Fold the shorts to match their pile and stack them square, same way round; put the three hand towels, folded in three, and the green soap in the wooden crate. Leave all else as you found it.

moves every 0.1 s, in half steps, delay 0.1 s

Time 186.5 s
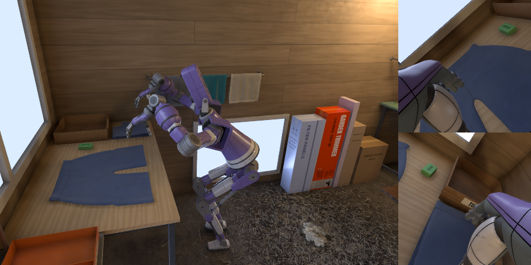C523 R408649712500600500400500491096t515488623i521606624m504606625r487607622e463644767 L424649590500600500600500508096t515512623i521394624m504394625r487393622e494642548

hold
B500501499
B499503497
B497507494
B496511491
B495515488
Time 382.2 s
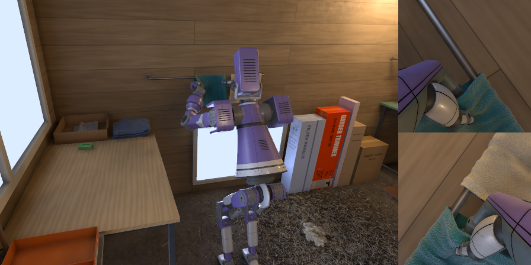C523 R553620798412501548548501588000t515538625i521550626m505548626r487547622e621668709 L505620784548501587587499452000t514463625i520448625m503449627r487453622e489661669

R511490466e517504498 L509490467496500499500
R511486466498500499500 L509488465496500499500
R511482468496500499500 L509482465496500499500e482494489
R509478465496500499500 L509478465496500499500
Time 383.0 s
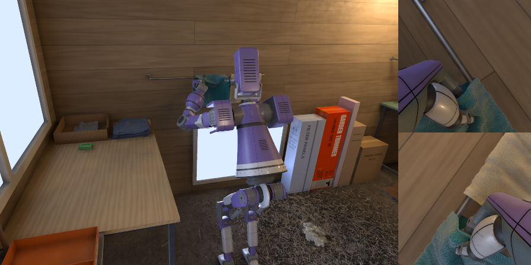C523 R557613783413505549549505587000t515538625i521550626m505548626r487547622e625668708 L509613769549506587587495451000t514463625i520448625m503449627r487453622e484660665

R510474461496500499500e510486509 L510474461496500499500
R510478461496498499500e511486507 L510476461496500499500e486486496
R510480461 L512480462e489488495
R510482461498500499500 L512484462498500499500e491492495
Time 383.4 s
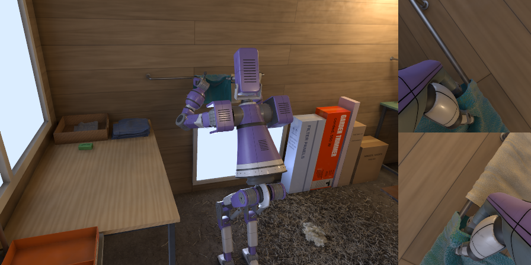C523 R560608774413507548549508587000t515538625i521550626m505548626r487547622e626666710 L512607760548508587587493452000t514463625i520448625m503449627r487453622e482658664

R510486463 L510486463
R509486465499500498500 L509486465498500499500
R511488468 L511486468
R511490468498500499500 L511488468498502499500
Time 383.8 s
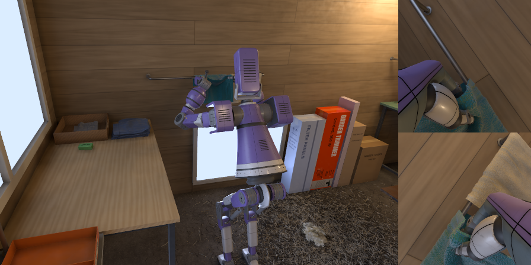C523 R562604766413508548549508587000t515538625i521550626m505548626r487547622e626665710 L514604752548509587588492452000t514463625i520448625m503449627r487453622e480656664

R508490471 L508490469
R505490472498498499500 L507492473498500499500
R504492476 L506494477
R505494481498500499500 L507496481498500499500
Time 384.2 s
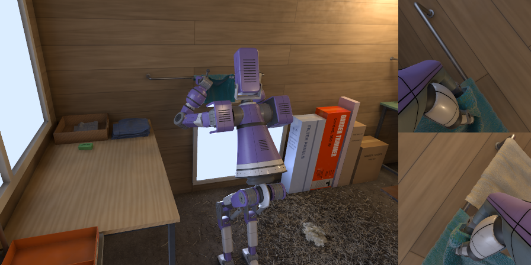C523 R564602759413509548549509587000t515538625i521550626m505548626r487547622e626664711 L516602745549509587587491452000t514463625i520448625m503449627r487453622e479655663

R505498489 L503498488e495492497
hold
R500500500
hold
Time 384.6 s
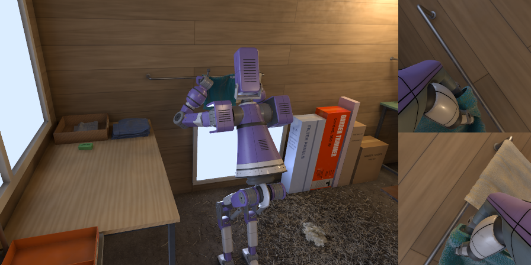C523 R565601757413510548549510587000t515538625i521550626m505548626r487547622e626663711 L517601743548510587587490452000t514463625i520448625m503449627r487453622e478654663

hold
hold
hold
hold
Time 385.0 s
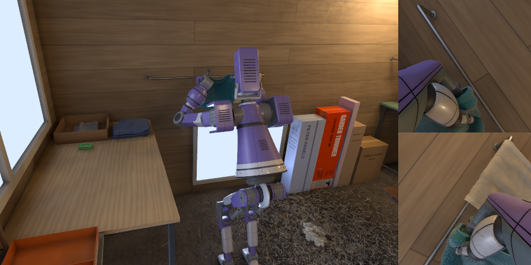C523 R565601757413510548549510587000t515538625i521550626m505548626r487547622e626663711 L517601743549510587587490452000t514463625i520448625m503449627r487453622e478654663

hold
hold
hold
B501500503
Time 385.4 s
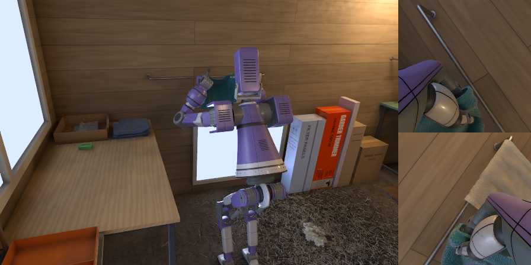C523 R565601757413510548549510587000t515538625i521550626m505548626r487547622e626663711 L517601743549510587587490452000t514463625i520448625m503449627r487453622e478654663

B501499508
B502498516
B504498523
B505497530
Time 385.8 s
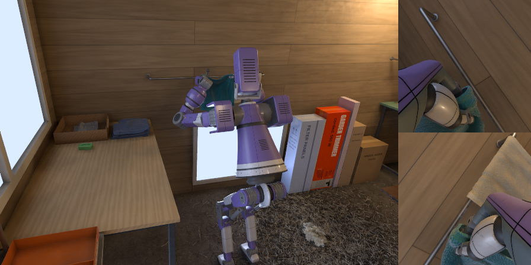C523 R561601757412510546547510588000t515538625i521550626m505548626r487547622e624663713 L514601742547510588588490454000t514463625i520448625m503449627r487453622e477654661

B506496535
B507496542
B507495548
B508495553
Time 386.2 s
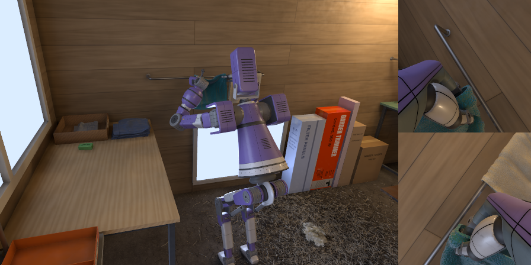C523 R546601757407510536537510592000t515538625i521550626m505548626r487547622e613663719 L500601736537510592593490464000t514463625i520448625m503449627r487453622e473654652

B509494558
B510494563
B511493569
B512493571
